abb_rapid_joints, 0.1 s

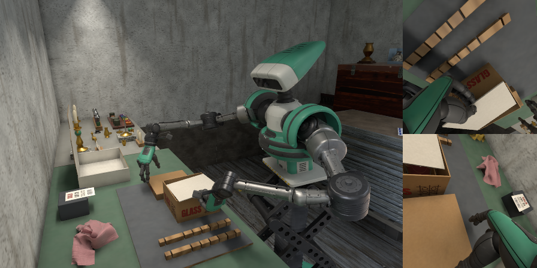R joints 73 36 -61 66 78 -75 -29, 611 -211 83, -15 -19 -97, 59 77 -25, 96, tips 15 -10 124, 24 103 125, 6 103 125, -10 40 66, -21 40 59. L joints 39 72 -47 120 102 -50 134, 434 116 124, 23 -97 -11, 5 -10 99, 0, tips 16 -41 124, 23 -55 125, 6 -54 125, -10 -42 56, -22 -42 51. Torso joints 248. Base. Camera 610 1021 651, -19 -94 -29, -98 20 -2
T_ROB_R: MoveAbsJ [73.4,36.2,-60.9,66.3,78.1,-75.3,-29.4], vmax, fine, tool0;
T_ROB_R: g_MoveTo 96.0;
T_ROB_R: Set_thumb [14.9,-9.5,123.8];
T_ROB_R: Set_index [24.0,102.9,125.3];
T_ROB_R: Set_middle [6.1,102.9,125.5];
T_ROB_R: Set_ring [-9.8,40.3,65.8];
T_ROB_R: Set_little [-20.9,39.5,59.5];
T_ROB_L: MoveAbsJ [38.8,71.9,-47.5,120.4,102.5,-49.8,133.8], vmax, fine, tool0;
T_ROB_L: g_MoveTo 0.0;
T_ROB_L: Set_thumb [15.6,-41.1,124.1];
T_ROB_L: Set_index [23.1,-54.5,125.2];
T_ROB_L: Set_middle [6.4,-53.6,124.9];
T_ROB_L: Set_ring [-10.0,-42.2,56.2];
T_ROB_L: Set_little [-21.9,-42.2,50.9];
Set_torso [248.5];
Set_base [0.0,0.0,0.0];

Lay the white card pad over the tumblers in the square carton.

T_ROB_R: MoveAbsJ [73.4,36.1,-60.9,66.2,78.1,-75.2,-29.4], vmax, fine, tool0;
T_ROB_R: g_MoveTo 95.7;
T_ROB_R: Set_thumb [15.0,-9.5,124.3];
T_ROB_R: Set_index [24.1,102.9,125.9];
T_ROB_R: Set_middle [6.0,103.2,125.4];
T_ROB_R: Set_ring [-9.9,40.3,65.5];
T_ROB_R: Set_little [-21.4,39.5,58.9];
T_ROB_L: MoveAbsJ [38.4,72.4,-47.7,121.3,101.1,-48.1,135.3], vmax, fine, tool0;
T_ROB_L: Set_thumb [17.3,-57.1,117.6];
T_ROB_L: Set_index [21.6,-46.7,122.1];
T_ROB_L: Set_middle [6.1,-45.9,121.3];
T_ROB_L: Set_ring [-10.1,-42.4,56.1];
T_ROB_L: Set_little [-21.4,-41.7,51.1];
